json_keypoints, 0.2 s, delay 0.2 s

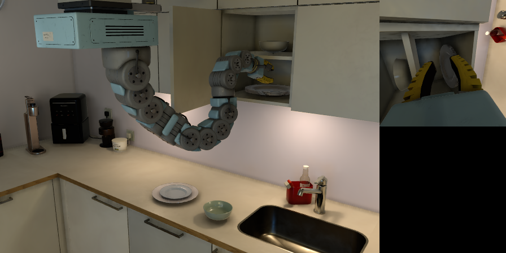R 782 -188 1602, 92 -19 -35, -38 -20 -90, 37. Base. Camera -694 -892 1789, 76 60 -26, 62 -79 -1
{"arm": {"points": [671.7, -166.0, 1643.5, 792.8, -182.8, 1627.1, 771.1, -194.1, 1576.1]}, "base": [0.0, 0.0, 0.000]}

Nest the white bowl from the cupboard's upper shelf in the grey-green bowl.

{"arm": {"points": [702.0, -122.8, 1719.9, 824.5, -138.1, 1711.1, 804.5, -144.7, 1654.1]}}
